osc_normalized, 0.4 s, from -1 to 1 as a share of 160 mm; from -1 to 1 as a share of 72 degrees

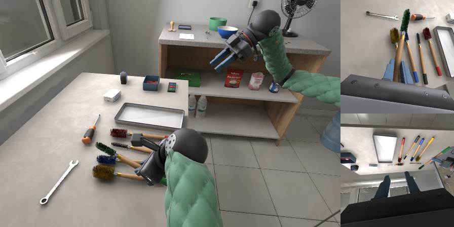R 636 -391 312, 67 24 -70, -38 92 -5, 40. L 810 -17 127, 58 -25 -78, -26 -96 11, 17. Camera 680 308 577, 14 -79 -59, -98 -20 4

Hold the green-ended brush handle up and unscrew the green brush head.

[0.209, 0.232, 0.048, -0.068, 0.111, 0.150, 0.27, 0.026, -0.035, 0.082, -0.050, -0.048, -0.188, 1.00]
